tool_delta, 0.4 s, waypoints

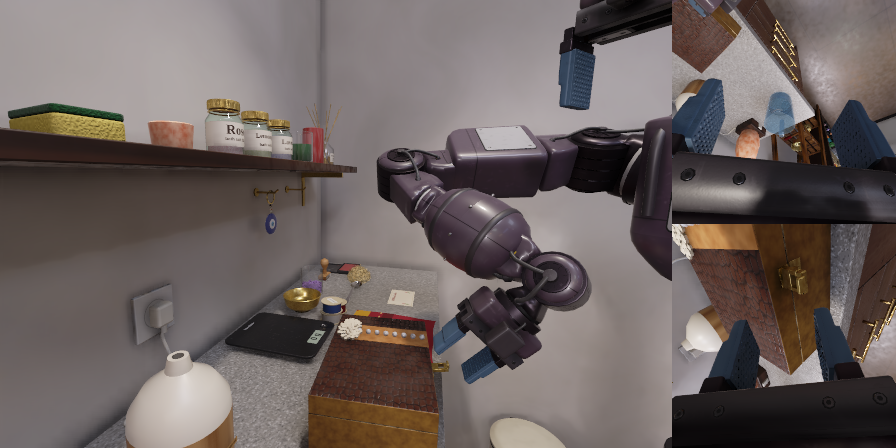R 181 266 441, -65 74 19, 72 68 -14, 49. L 266 -80 290, 0 100 0, 47 0 -88, 94. Camera 390, 0 15 99, 100 -1 0

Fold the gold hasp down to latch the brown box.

R536506487489508500500 L500500500
